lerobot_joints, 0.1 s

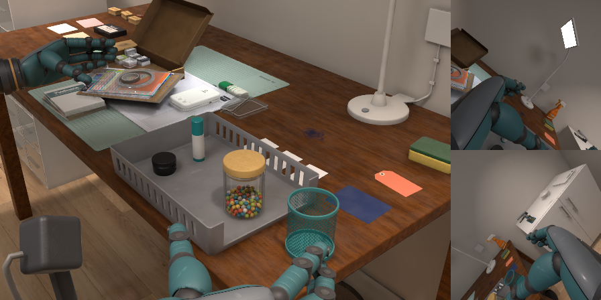R joints 45 37 -9 100 -95 63 -116, 524 -112 1065, 4 99 -16, 99 -5 -9, 96, tips 15 -12 123, 21 106 124, 4 106 125, -13 107 122, -28 104 102. L joints -5 0 109 144 82 -77 43, 200 448 1001, 99 -6 -11, -8 -98 -20, 96, tips 15 12 123, 21 -106 124, 4 -106 125, -13 -107 122, -28 -104 102. Torso joints 619. Camera 553 -454 1355, -12 86 -50, 99 13 -1
{"right_j1.pos": 44.5, "right_j2.pos": 37.2, "right_j3.pos": -8.6, "right_j4.pos": 99.8, "right_j5.pos": -94.9, "right_j6.pos": 63.0, "right_j7.pos": -116.2, "right_grip.pos": 100, "right_thumb_x.pos": 14.9, "right_thumb_y.pos": -12.0, "right_thumb_z.pos": 123.1, "right_index_x.pos": 21.1, "right_index_y.pos": 105.6, "right_index_z.pos": 124.3, "right_middle_x.pos": 3.9, "right_middle_y.pos": 106.3, "right_middle_z.pos": 125.3, "right_ring_x.pos": -12.6, "right_ring_y.pos": 106.7, "right_ring_z.pos": 121.6, "right_little_x.pos": -28.2, "right_little_y.pos": 104.3, "right_little_z.pos": 102.2, "left_j1.pos": -4.5, "left_j2.pos": -0.5, "left_j3.pos": 108.6, "left_j4.pos": 143.7, "left_j5.pos": 82.3, "left_j6.pos": -76.8, "left_j7.pos": 43.1, "left_grip.pos": 100, "left_thumb_x.pos": 15.0, "left_thumb_y.pos": 12.0, "left_thumb_z.pos": 123.1, "left_index_x.pos": 21.1, "left_index_y.pos": -105.6, "left_index_z.pos": 124.2, "left_middle_x.pos": 4.0, "left_middle_y.pos": -106.2, "left_middle_z.pos": 125.3, "left_ring_x.pos": -12.6, "left_ring_y.pos": -106.9, "left_ring_z.pos": 121.5, "left_little_x.pos": -28.2, "left_little_y.pos": -104.4, "left_little_z.pos": 102.2, "t1.pos": 619.3}

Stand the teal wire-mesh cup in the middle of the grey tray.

{"right_j1.pos": 44.5, "right_j2.pos": 37.2, "right_j3.pos": -8.6, "right_j4.pos": 99.7, "right_j5.pos": -94.9, "right_j6.pos": 63.0, "right_j7.pos": -116.2, "right_grip.pos": 100, "right_thumb_x.pos": 14.9, "right_thumb_y.pos": -12.0, "right_thumb_z.pos": 123.1, "right_index_x.pos": 21.1, "right_index_y.pos": 105.6, "right_index_z.pos": 124.3, "right_middle_x.pos": 3.9, "right_middle_y.pos": 106.3, "right_middle_z.pos": 125.3, "right_ring_x.pos": -12.6, "right_ring_y.pos": 106.7, "right_ring_z.pos": 121.6, "right_little_x.pos": -28.2, "right_little_y.pos": 104.3, "right_little_z.pos": 102.2, "left_j1.pos": -4.5, "left_j2.pos": -0.5, "left_j3.pos": 108.6, "left_j4.pos": 143.8, "left_j5.pos": 82.3, "left_j6.pos": -76.8, "left_j7.pos": 43.1, "left_grip.pos": 100, "left_thumb_x.pos": 15.0, "left_thumb_y.pos": 12.0, "left_thumb_z.pos": 123.1, "left_index_x.pos": 21.1, "left_index_y.pos": -105.6, "left_index_z.pos": 124.2, "left_middle_x.pos": 4.0, "left_middle_y.pos": -106.2, "left_middle_z.pos": 125.3, "left_ring_x.pos": -12.6, "left_ring_y.pos": -106.9, "left_ring_z.pos": 121.5, "left_little_x.pos": -28.2, "left_little_y.pos": -104.4, "left_little_z.pos": 102.2, "t1.pos": 619.3}
